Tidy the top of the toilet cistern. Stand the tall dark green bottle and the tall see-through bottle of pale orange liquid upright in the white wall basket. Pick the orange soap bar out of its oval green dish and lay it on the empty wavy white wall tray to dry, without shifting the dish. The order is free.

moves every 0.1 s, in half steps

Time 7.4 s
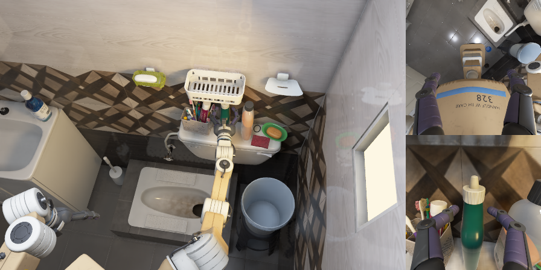C562 R505825448505514599600500495054t500464646i500535647e492797325 L397732297500600500581500558126t500575646i500426647e384676234

hold
Rt500505500i500495500
Rt500505500i500495500
Rt500505500i500495500
Rt500505500i500495500
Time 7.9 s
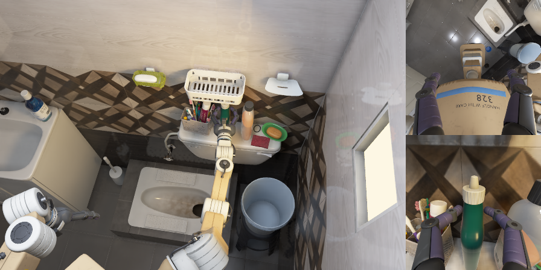C562 R505825448505514599600500495039t500472646i500528647e492797325 L397732297500600500581500558126t500575646i500426647e384676234

Rt500505500i500495500
Rt500499500i500495500
Rt500510497i500484495
Rt500522492i500469487
Rt500532486i500459478
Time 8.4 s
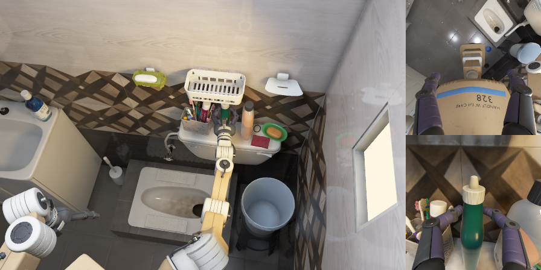C562 R505825448505514599600500495033t500474646i500524646e492797325 L397732297500600500581500558126t500575646i500426647e384676234

R499490496
R500484493t500531486i500459478
R498474480502502499500t500530487i500458478
R491462460502504499500
R486466429502508499500
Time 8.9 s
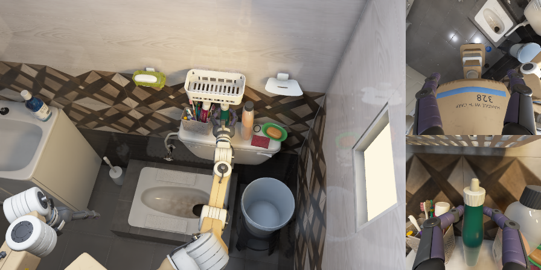C562 R504820443507515599600500493031t500476645i500524646e490801319 L397732297500600499581500558126t500575646i500426647e384676234

R482468402502510499500
R480468389502510499500
R481458393503510500500
R482432419
R483404451502500499500
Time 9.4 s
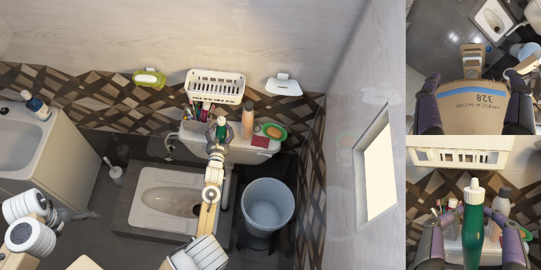C562 R500811419514515598599500486031t500476645i500524646e479810295 L397732296500600500581500558126t500575646i500426647e384676234

R485386479502496499500
R487380495503494500500
R486376500503494500500e508488546
R487376499502492499500e512484555
R489378498502492499500e508480563
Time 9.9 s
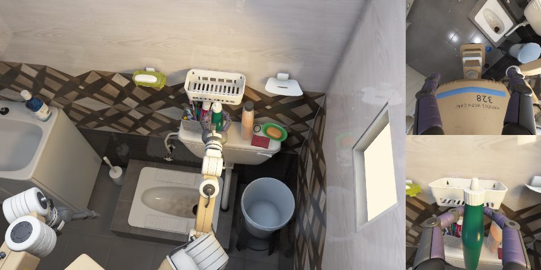C562 R496782417509515598600500491031t500476645i500524646e479808302 L397732297500600500581500558126t500575646i500426647e384676234

R487380499502492499500e505474573
R487380499502492499500e504466578
R487376499501494502500
R486378498501494502500
R486378498502492499500
